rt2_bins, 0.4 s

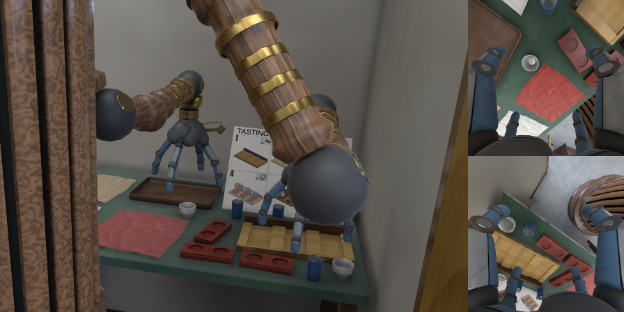R 401 -429 161, 0 0 -100, -2 100 0, 186, tips 0 -103 179, 103 0 179, 0 103 179, -103 0 179. L 588 -23 162, 0 0 -100, 0 -100 0, 195, tips 0 110 179, 110 0 179, 0 -110 179, -110 0 179. Base. Camera -587 -576 617, 91 31 -28, 34 -94 6

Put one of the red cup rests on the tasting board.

0 134 140 128 128 128 155 48 128 133 128 118 128 128 128 118 128 138 128 128 128 128 128 128 128 128 0 128 128 128 128 128 128 128 128 128 128 128 128 128 128 128
